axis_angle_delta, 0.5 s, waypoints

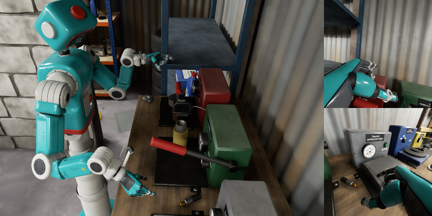R 346 -325 130, 63 37 -69, 50 -87 0, 33, tips 10 2 82, 10 60 83, 4 29 49, -7 27 44, -14 26 39. L 383 109 330, 74 -59 -32, -68 -63 -39, 42, tips 10 5 82, 10 -67 83, 4 -29 49, -7 -26 44, -14 -25 40. Camera 399 -758 720, -3 82 -57, 100 4 1

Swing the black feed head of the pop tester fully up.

right position: 2.8 0.6 -4.0; rotation: 0.36 -0.83 -0.42 1.3; gripper: 2.2; thumb: 0.0 0.8 0.0; index: 0.0 -0.8 0.0; middle: 0.1 0.0 0.0; ring: 0.0 0.0 0.0; little: 0.0 0.0 0.1
left position: 0.1 -2.4 -0.8; rotation: 0.89 -0.26 -0.38 21.2; gripper: 3.6; thumb: 0.0 -0.7 0.1; index: 0.0 0.8 0.1; middle: 0.0 0.0 0.0; ring: 0.0 0.0 0.0; little: 0.0 0.0 0.0
